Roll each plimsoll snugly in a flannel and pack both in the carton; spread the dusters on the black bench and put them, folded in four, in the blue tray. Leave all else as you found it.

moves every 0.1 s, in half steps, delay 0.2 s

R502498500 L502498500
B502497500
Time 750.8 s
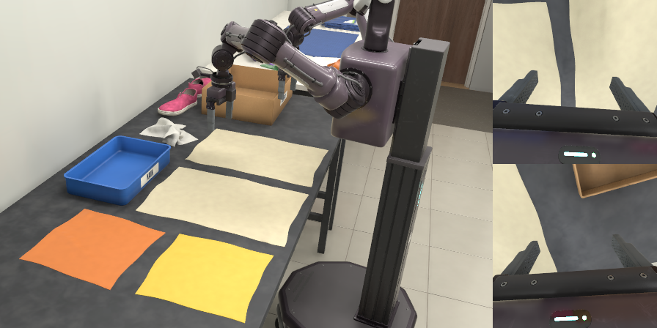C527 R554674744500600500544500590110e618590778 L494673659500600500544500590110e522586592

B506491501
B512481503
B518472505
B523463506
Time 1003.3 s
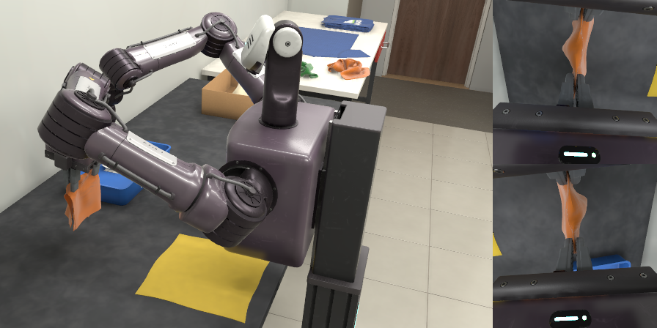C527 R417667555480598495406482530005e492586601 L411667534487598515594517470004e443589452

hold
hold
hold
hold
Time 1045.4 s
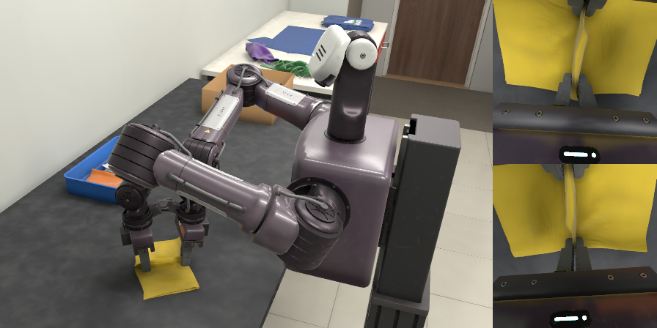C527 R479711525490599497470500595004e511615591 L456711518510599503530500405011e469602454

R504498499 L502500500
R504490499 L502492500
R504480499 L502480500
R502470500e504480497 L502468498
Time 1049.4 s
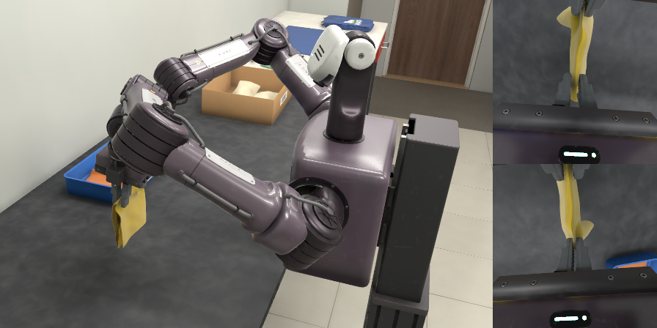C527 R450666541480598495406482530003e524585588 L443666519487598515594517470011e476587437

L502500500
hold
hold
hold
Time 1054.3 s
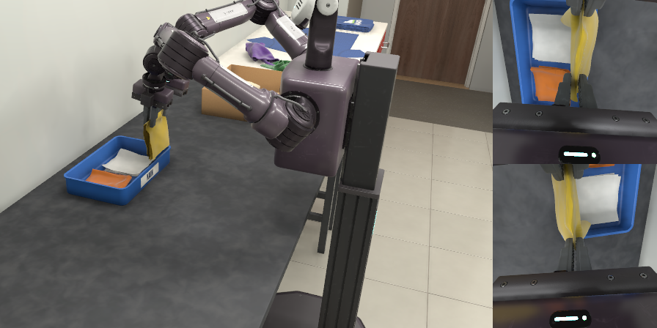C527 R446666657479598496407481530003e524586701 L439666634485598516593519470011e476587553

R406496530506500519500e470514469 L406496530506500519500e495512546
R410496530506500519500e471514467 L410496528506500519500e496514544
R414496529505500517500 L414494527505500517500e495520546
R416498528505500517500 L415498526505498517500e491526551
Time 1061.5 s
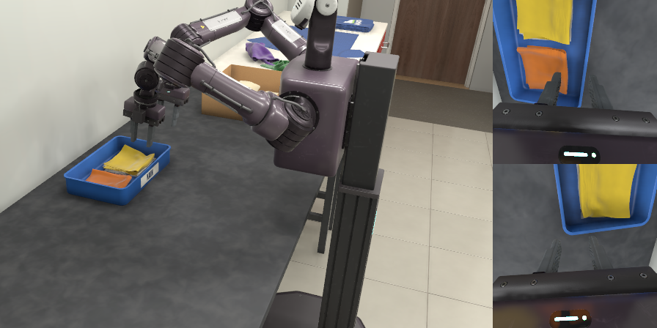C527 R450675661486599501406486530041e520591702 L437675620488599508594514470041e474590548

R565474512499500496500e537478523 L550476464497500496500
R578470513499502494529e547468523 L559472458497500494529e519484460
R580472515499500494500e550472525 L563470455497500494500e527478460
R581472517500500492522e551476523 L563470455497500494518e534470463
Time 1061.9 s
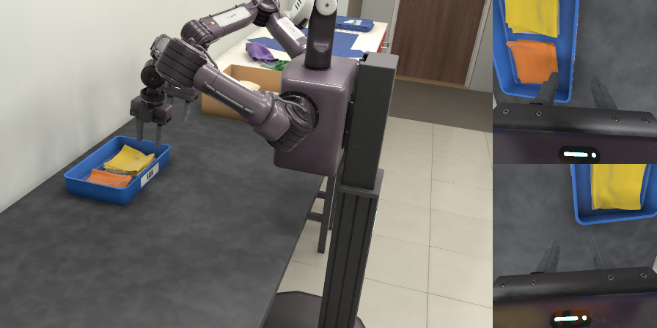C527 R458672662487599501405488530045e526588706 L443673616490599506594512470049e476588542

R581472517500500492500e555476520 L560472454497498494500e533476461
R580470515499500494512e562472517 L561472456497500494512e533480461
R582472515498500492500e561480519 L563472455497500494500e532484463
R582472515500500492512e555492522 L562470453495500495512e536484463
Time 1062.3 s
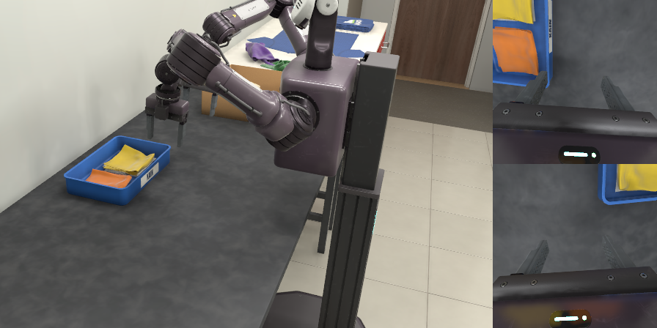C527 R478665666493600501405493530088e539582712 L458665604494600504595507470088e483583532

R580472515500500492500e559494519 L562470453495500493500e536488463
R576472516501500494505e565486510 L559472458497500493505e532496463
R561476511499500494500e552490506 L547478467
R542484506 L534484475497500496500
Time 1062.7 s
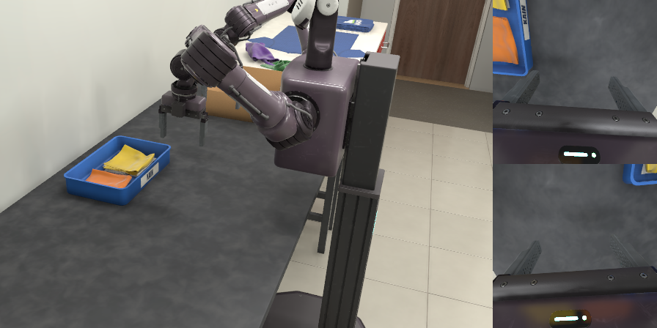C527 R495659670498600500405498530110e553579716 L472659594498600501595502470110e492580522

R521492504 L516492487
R507498503
hold
hold
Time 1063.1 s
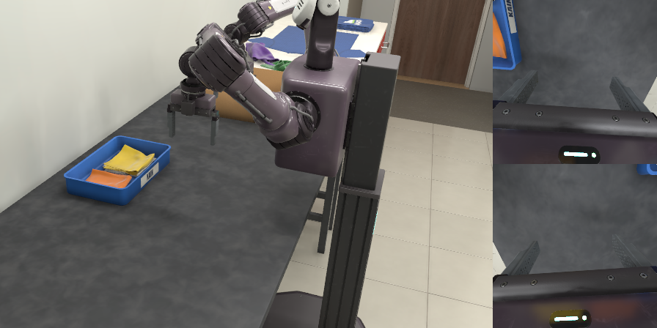C527 R503656671499600500405499530110e562579718 L477656590500600500595500470110e496580517

hold
hold
L504498499
R502498498
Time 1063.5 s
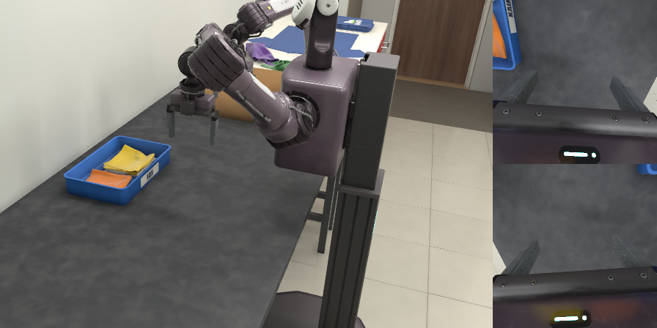C527 R503657671500600500405500530110e562578718 L477657590500600500595500470110e496580517

hold
hold
hold
hold
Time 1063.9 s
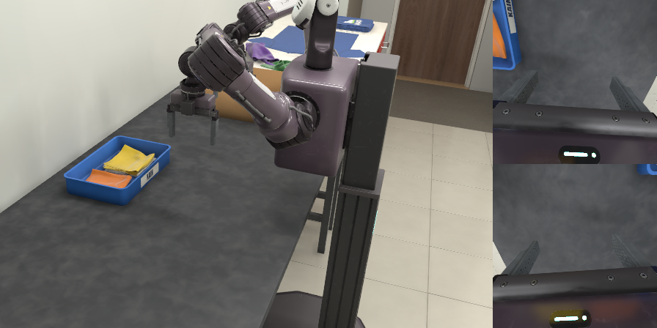C527 R503656671500600500405500530110e562578718 L477656590500600500595500470110e496580517

hold
hold
hold
hold
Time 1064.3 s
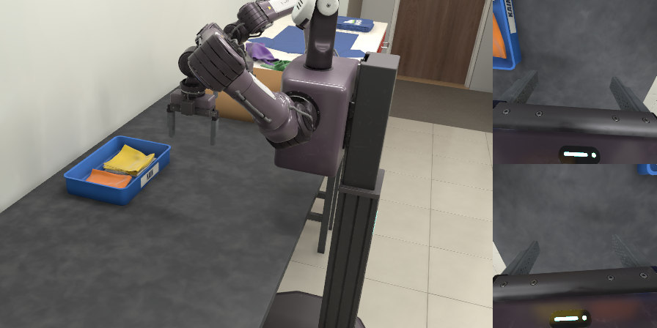C527 R503656671500600500405500530110e562578718 L477656590500600500595500470110e496580517

hold
hold
hold
hold
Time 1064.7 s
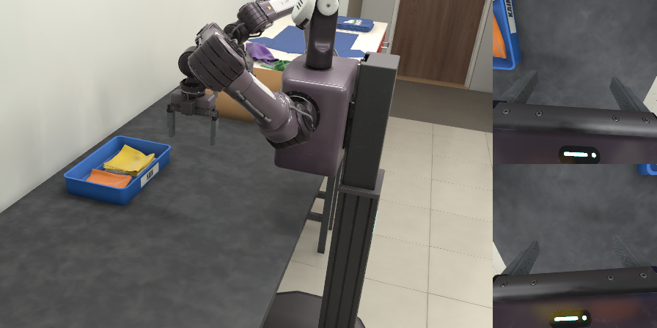C527 R503656671500600500405500530110e562578718 L477656590500600500595500470110e496580517

done
